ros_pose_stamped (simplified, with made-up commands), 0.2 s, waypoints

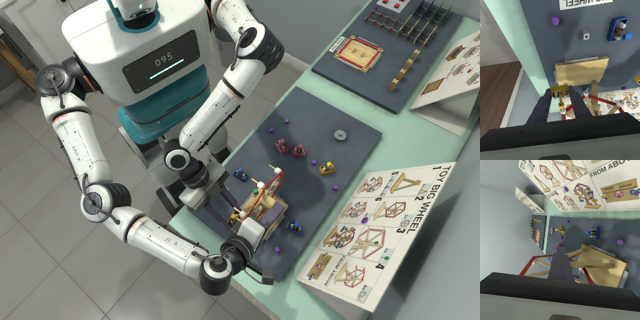R 570 28 186, -22 84 -50, 13 -48 -87, 0. L 496 -69 116, 55 15 -82, -26 97 0, 43. Base. Camera 744 -178 972, -39 24 -89, 60 80 -5
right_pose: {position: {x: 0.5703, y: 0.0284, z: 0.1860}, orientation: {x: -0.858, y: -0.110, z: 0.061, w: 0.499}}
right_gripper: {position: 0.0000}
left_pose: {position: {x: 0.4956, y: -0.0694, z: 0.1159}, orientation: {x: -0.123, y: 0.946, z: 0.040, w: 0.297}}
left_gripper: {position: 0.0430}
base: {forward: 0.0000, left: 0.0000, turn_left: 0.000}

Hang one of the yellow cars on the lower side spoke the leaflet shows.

left_pose: {position: {x: 0.5046, y: -0.0678, z: 0.1159}, orientation: {x: -0.123, y: 0.946, z: 0.039, w: 0.298}}
left_gripper: {position: 0.0330}
base: {forward: -0.0001, left: 0.0000, turn_left: 0.000}
